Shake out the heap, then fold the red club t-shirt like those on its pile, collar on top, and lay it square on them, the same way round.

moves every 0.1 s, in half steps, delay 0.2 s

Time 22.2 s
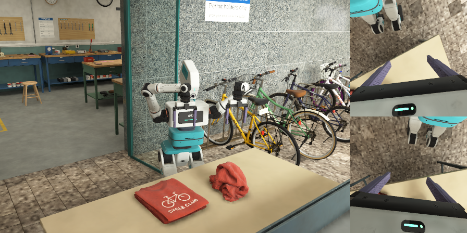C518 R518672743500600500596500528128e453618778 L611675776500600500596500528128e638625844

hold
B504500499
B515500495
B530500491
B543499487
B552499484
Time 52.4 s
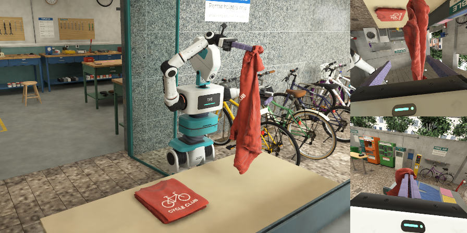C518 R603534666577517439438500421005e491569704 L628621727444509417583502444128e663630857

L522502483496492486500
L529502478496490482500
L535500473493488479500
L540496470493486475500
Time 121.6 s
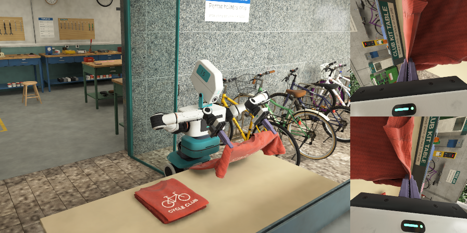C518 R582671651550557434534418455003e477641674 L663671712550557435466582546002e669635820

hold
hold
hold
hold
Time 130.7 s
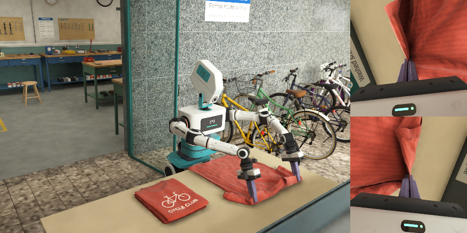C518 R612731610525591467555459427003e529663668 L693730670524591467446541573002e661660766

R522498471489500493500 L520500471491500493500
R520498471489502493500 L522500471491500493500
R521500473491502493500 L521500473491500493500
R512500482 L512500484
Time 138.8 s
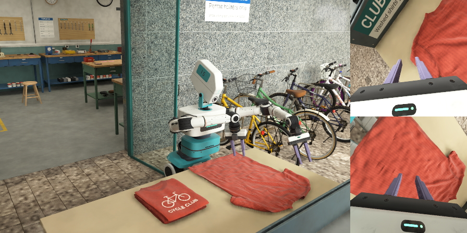C518 R605703698524597509590481461048e518642670 L704704679529588462405530498047e665647778

R527512597519478505500 L506512503489476510500
R530512599519478505500e563516520 L506512503489476510500
R530512599519478504500 L506512501489478510500
R531514597519478504500 L506512501489478510500
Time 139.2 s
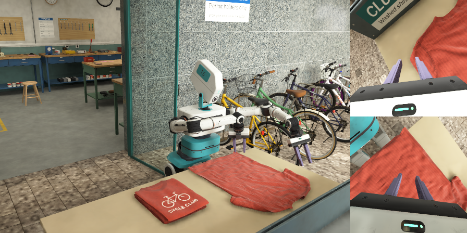C518 R611706722516595528597490476048e530646672 L706708680529587461405521476047e667648779

R531516595521478505500 L506514501489476510500
R531518591521478505500 L506516501489476510500
R528520585519478504500 L504518501491476509500
R523522580519478504500 L502522500491476509500
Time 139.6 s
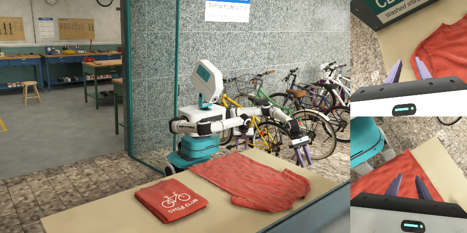C518 R618709743506590543600497493048e546652678 L707711681530586459410511458047e668650781

R518526574519478504500 L502526500491478507500
R515540565512484502500 L502534500493484505500
R512550557508492501500 L500542500495492505500e502508502
R508548541 L500542502498496502500e502510498
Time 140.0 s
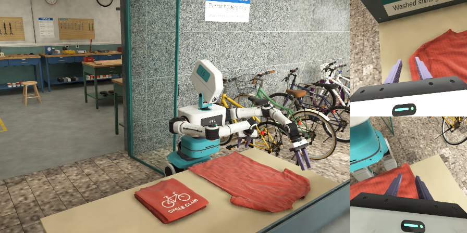C518 R623715761495583555600500509048e559661687 L708716681532585458418502442047e669651781

R505540524 L500532500
R503522510500500498500 L500518498
R500508502
hold
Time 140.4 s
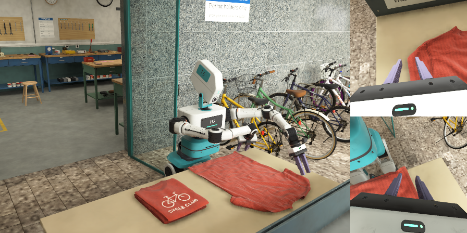C518 R624724769493582557599500512048e564668692 L708724681532585458420500440047e669654781

hold
R502512500 L498512498
R502522500 L495524497
R500526502 L495530497
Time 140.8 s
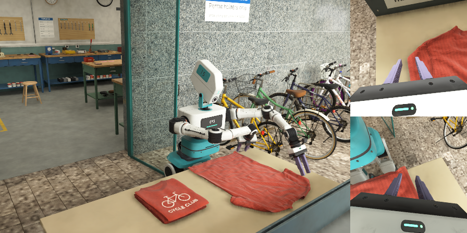C518 R624725769494582557599499512048e564669692 L708724680532585458420500440047e669654781

R500526502 L495528497498500500500
R500526502 L495528495
R502526500 L497526496
R502516500e505498503 L498516498
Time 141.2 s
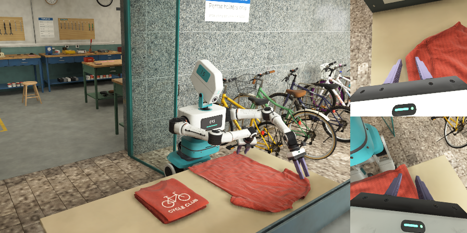C518 R624731769494582557599500512048e564672692 L707731680532585457420500440047e669657780

Re503494504 Le500502498
R500502500498500502500
hold
hold
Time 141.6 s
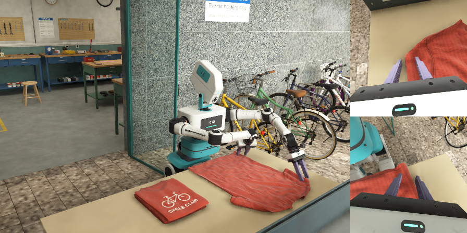C518 R625733769493582557599500512048e564672693 L707733679532584457420500440047e669659780

L500506500
hold
R500502500500500498492 L498506500502502500492
R498502500 L498506498
R496502499 L496506499
R494502499 L495506497
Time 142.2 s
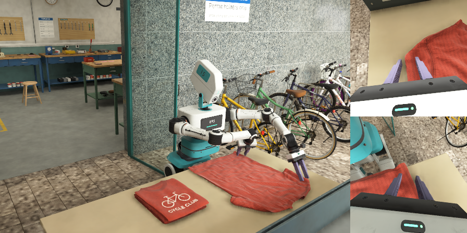C518 R625733769493582557599500512048e565672693 L707733679532584457420500440047e669658779

R494502499 L495506497500500500492
R496502499500502500492 L496506499500500500492
R496502499 L496506499502500500492
R494502499500500500492 L496506499502500500492
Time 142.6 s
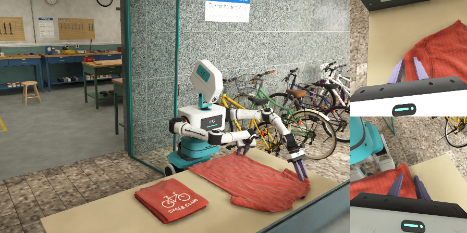C518 R624733769493582557599500512040e564672692 L706733678532584457420500441036e669658779

R494502497 L496506499502500502492
R495502497500500500492 L498506498502500502492
R494502499 L498506498502500500492
R496502499500500500494 L498506498500500500494
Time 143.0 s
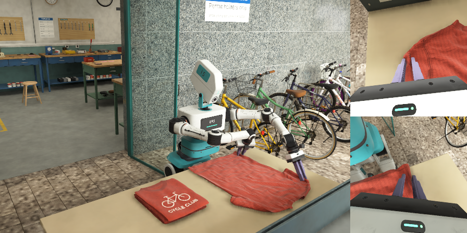C518 R622733769494582557599500511024e563672691 L705733678532584456419500441020e669658778

L498506500500500500495
R500502500500500500497
L500506502502500500497
R500502500500500500497
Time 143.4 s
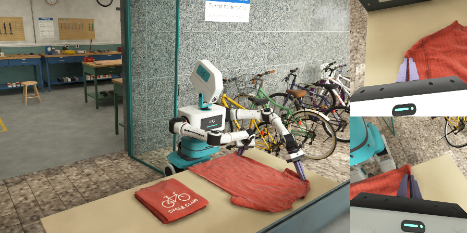C518 R622733769494582557599500511009e562672690 L704733677532584456420500441005e668658778

hold
hold
hold
R500494498 L500492500
R498486498502500498500 L498476498500500500500
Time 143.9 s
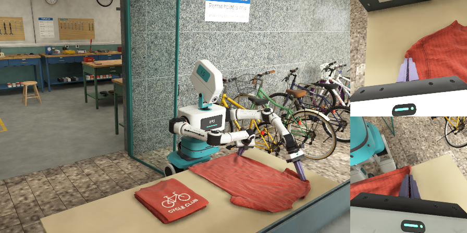C518 R622733769494582557599500511003e562672690 L704733677532584457420500441003e668658778

R495476497503500495500 L495458495
R493470495505500493500 L491450493498500498500
R491468495505500493500 L486450488498500498500
R491470495505498495500 L484452486498498498500
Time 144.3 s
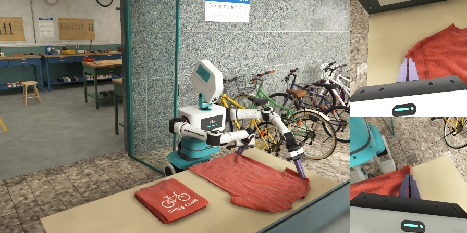C518 R621730768495581558599498511003e561671689 L703728677532584457420500441003e668656778

R489472491505498495500 L477454483498500498500
R484474488505500493500 L473458479498500498500
R482478486505500493500 L468462476498500498500
R480480487505500495500 L466466474498500498500
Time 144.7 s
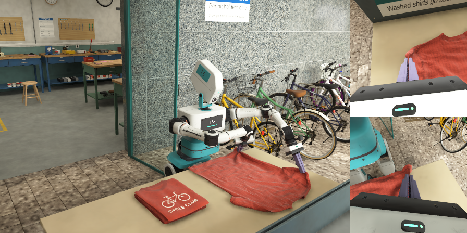C518 R619724767498579561599493512003e557670685 L700717674533583455420500440003e667651778

R478482487505500495500 L464472473498500498500
R478486485505500495500 L462476471498500498500e479480479
R477488483505500493500 L460480471497500496500
R477490483505500493500 L459484469
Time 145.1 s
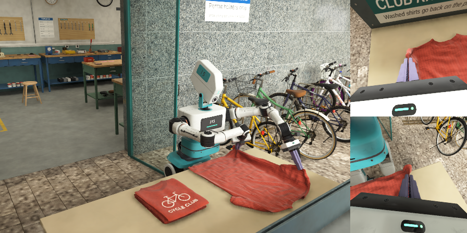C518 R615719764502577564599488511003e550670679 L693710669534582454420500440003e663647774

R476492483503500495500 L457490467498500498500
R476496483503500495500 L457496467
R476500483505498493500 L457500467498500498500
R475502481505498493500 L457504467496500499500
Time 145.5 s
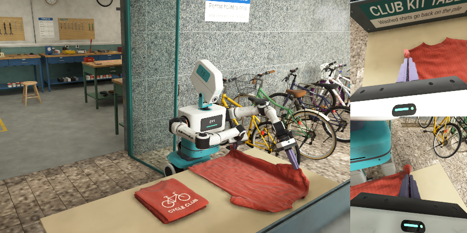C518 R610717760506574567598483510003e543671674 L683706661536580453420500440003e658645768

R475504481505500495500 L457510469
R476506483505500495500 L457514469498502498500
R478508485505500493500 L459518469497502496500
R478512485505500493500e462508487 L462522473497500496500
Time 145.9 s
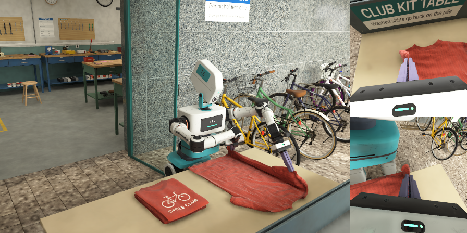C518 R605717756509572569597478510003e534674669 L675707655536579451420500440003e653645762

R480516485505500493500e462512489 L464530475
R482518486505500493500e462522491 L468536476498500498500
R485520490505500493500e467526494 L473540479496500499500
R487524492503500494500 L478542485496500499500
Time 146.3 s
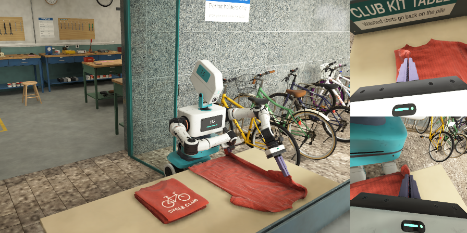C518 R599720752513568572596472509003e525677666 L665712648538578450420501440003e648648756

R491526491503500494500 L482546488498500498500
R491526493505498493500 L486548490498500498500
R494522497505500493500 L493540493498500498500
R498516498 L495528497
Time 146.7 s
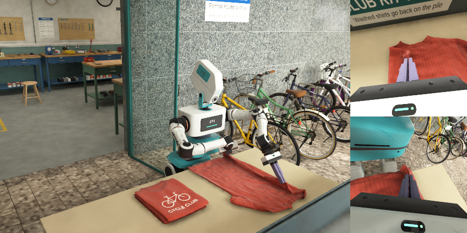C518 R596725750516565574594467508003e519683665 L660722644539576448420500440003e644653751

R500508500500500498500 L498514500
hold
hold
R500500500 L500500500
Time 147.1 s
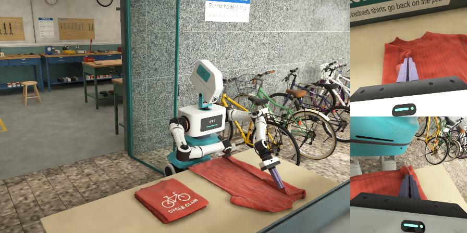C518 R595728750518563576593464507003e515686666 L658728643539575447420500440003e644656750

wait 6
R495502497 L500502500
R491504493 L498504498
R489504493 L498504498
R491504493 L498504498
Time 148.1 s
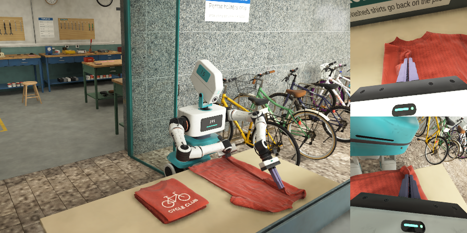C518 R595728750518563576593464507003e515686666 L658728643539575447420500440003e644656750

hold
hold
hold
R500500500500500500523 L500500500500500500522
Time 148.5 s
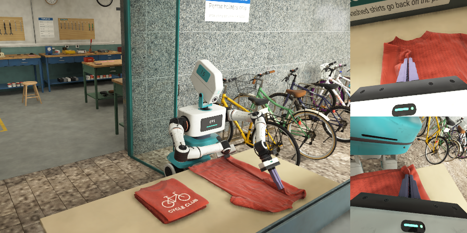C518 R593729748518563576593464507003e513687665 L658729643539575447420500440003e643657749

hold
hold
hold
hold
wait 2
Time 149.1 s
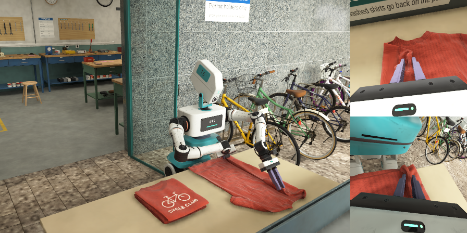C518 R593729748518563576593464507020e513687665 L658729643539575447420500440025e643657749

hold
R497492490 L494492499
R495482480 L488480500
R493472475 L484468500
R492464471 L482462502e492470503
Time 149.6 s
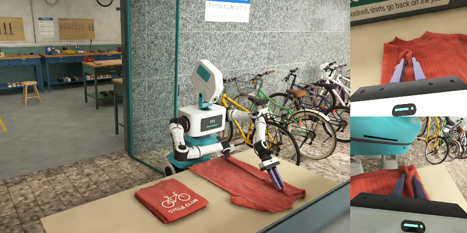C518 R593728747518563576593464507026e512686665 L657728643539575447420500440025e643656749

R494460471 L483460506
R495456475 L483458510
R495454478 L485458512
R495454480 L485458512
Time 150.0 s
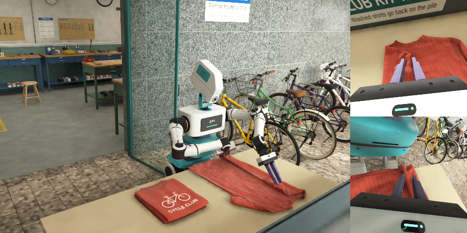C518 R592721741519563576593464507026e509683664 L654721643540575447420500440025e642651750

R496464486 L489468512
R499474492 L493478509
R499488496 L497490505
R500496500
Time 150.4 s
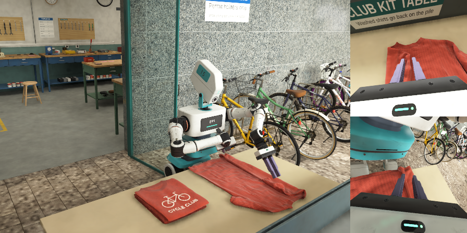C518 R590711737519563576593464507026e507679663 L651711646539575447420500440025e642645753

hold
L500500500
R500500498500500500518 L500500500500500500516
R496496486499506504500 L502500502
R490492473495514509500e475474497 L505502503
R485490462490520514500 L509502507
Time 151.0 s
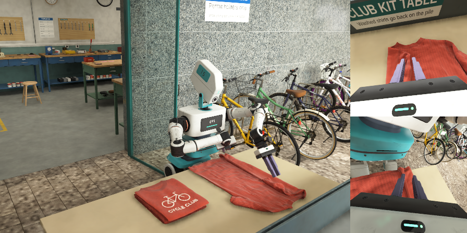C518 R590710737518563576593464507026e507678663 L650710647539575447420500440025e643644753

R481488452486526518500 L511502509502500502500
R481488446487528520500 L511502509
R482488444488528518500 L509504507502500502500
R483488446486526518500 L509504507
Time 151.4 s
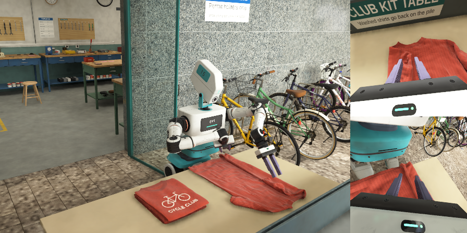C518 R587708729523570568596473495044e500671663 L652711648539576448420500440041e644644754

R483490446487526520500 L511504509502500502500
R483490446487528520500 L511502509
R483492446486528518500 L509502507502500502500
R485492446486528518500 L507504505
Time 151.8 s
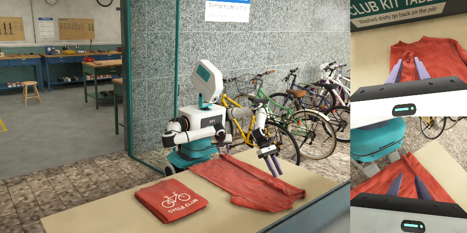C518 R584705718525578557597484479044e494665664 L654712649538577449420500440041e646644756

R485492446487528520500 L509504507502500502500
R485494446487526520500e497466506 L509504507
R485496446486526518500e497468506 L507502505502500502500
R486496445486528518500 L505504505
